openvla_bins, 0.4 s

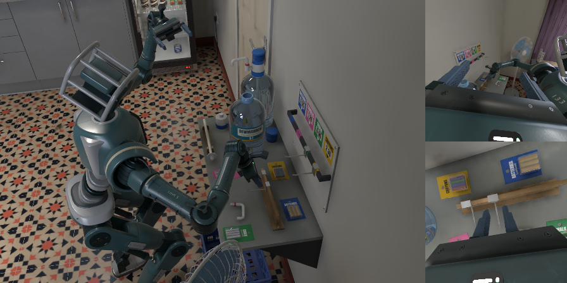R 182 157 1617, 48 63 61, 14 63 -76, 28. L -143 -409 1641, 48 60 -64, -85 49 -18, 110. Base. Camera 1264, -5 -76 -65

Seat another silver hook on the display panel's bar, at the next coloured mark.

127 129 131 128 128 128 65 128 128 128 128 128 128 255 128 128 128
